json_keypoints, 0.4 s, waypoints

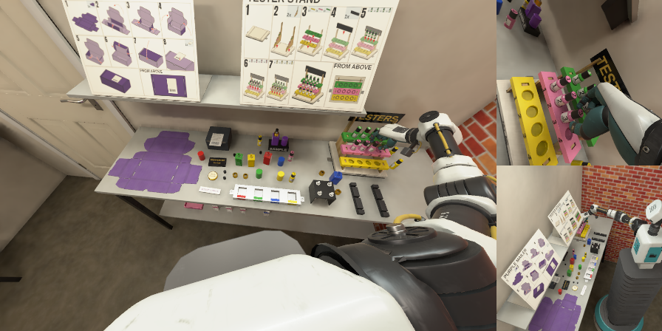R 415 -713 147, 21 -19 -96, 94 31 14, 17, tips 15 24 125, 15 70 126, 6 43 72, -10 40 63, -21 39 58. Base. Head -14 55. Camera 61 -25 711, 55 -13 -82, -24 -97 0
{"arm": {"points": [389.7, -690.9, 262.2, 397.2, -719.0, 144.3, 432.2, -707.3, 149.7], "thumb": [15.0, 24.0, 124.7], "index": [15.4, 69.9, 125.8], "middle": [6.0, 42.8, 71.9], "ring": [-10.1, 40.4, 62.6], "little": [-21.4, 39.1, 57.7]}, "base": [0.0, 0.0, 0.000], "head": [-0.245, 0.961]}

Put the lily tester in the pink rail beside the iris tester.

{"arm": {"points": [397.5, -679.5, 292.1, 400.6, -704.0, 173.2, 435.8, -694.1, 177.8], "thumb": [15.2, 24.3, 124.6], "index": [15.3, 69.3, 125.7], "middle": [6.0, 43.2, 73.7], "ring": [-10.0, 41.0, 65.0], "little": [-20.9, 38.9, 59.2]}, "base": [0.1, 0.1, -0.001]}
